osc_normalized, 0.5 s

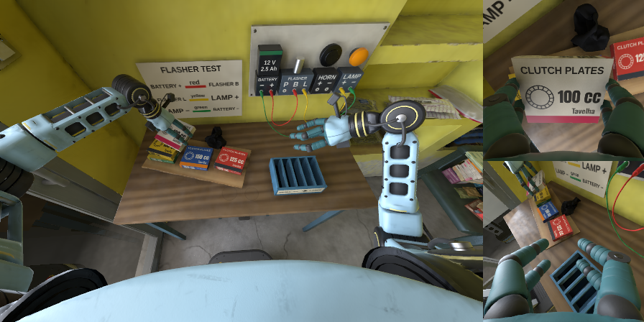R 447 -203 250, 36 68 -64, 75 -62 -23, 41, tips 19 -29 131, 19 29 131, -19 29 131, -19 -29 131. L 580 229 157, 25 -13 -96, -54 -84 -3, 112, tips 19 66 129, 19 -69 128, -19 -69 129, -19 66 129. Base. Head -4 56. Camera 125 -4 619, 55 -3 -83, -6 -100 0

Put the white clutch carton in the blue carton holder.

[0.078, 0.198, 0.069, 0.112, 0.168, -0.147, 0.26, 0.000, 0.000, 0.000, 0.000, 0.000, 0.000, 0.000, 0.000, 0.000, 0.000, 0.000, 0.000, -0.101, -0.414, 0.120, -0.095, -0.303, -0.483, -0.86, 0.000, 0.000, 0.000, 0.000, 0.000, 0.000, 0.000, 0.000, 0.000, 0.000, 0.000, 0.000, 0.000, 0.000, 0.000, 0.000, 0.000]
